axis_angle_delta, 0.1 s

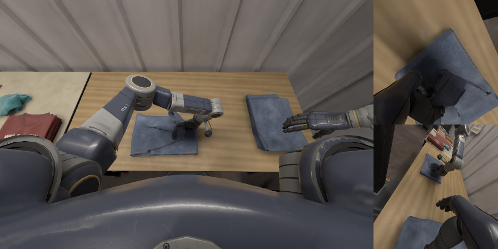R 274 -481 1042, 0 0 -100, 27 96 0, 96, tips 15 -12 123, 21 106 124, 4 107 126, -12 107 122, -28 105 102. L 358 37 903, 1 94 -33, 0 33 94, 6, tips 16 -25 123, 20 -46 124, 5 -46 124, -12 -47 122, -28 -88 109. Base. Head 0 66. Camera 93 -3 1537, 41 0 -91, 0 -100 0

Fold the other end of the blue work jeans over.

right thumb: 0.0 0.1 0.0; index: 0.0 0.1 0.0; middle: 0.0 0.0 0.0; ring: 0.0 0.0 -0.1; little: 0.0 0.0 0.0
left position: -0.3 -0.3 -0.7; rotation: 0.99 0.12 0.10 0.3; gripper: 0.0; thumb: 0.1 -1.3 -0.3; index: 0.0 0.8 -0.4; middle: 0.0 0.3 -0.2; ring: 0.0 0.1 0.0; little: 0.0 -0.1 0.0
base: 0.0 0.0 0.0
